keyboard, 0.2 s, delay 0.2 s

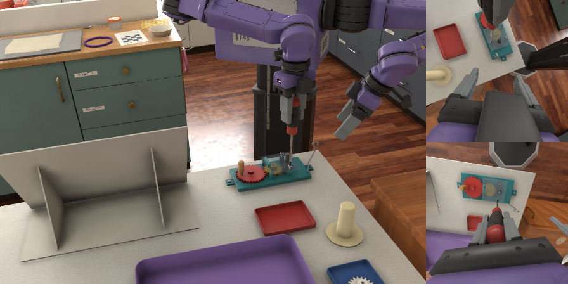R 171 530 969, -1 100 -1, 86 2 51, 30. L 298 560 959, -47 87 15, 31 0 95, 80. Base. Camera 730, -3 52 85, 100 6 0

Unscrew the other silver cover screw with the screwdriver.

R> q24 x10
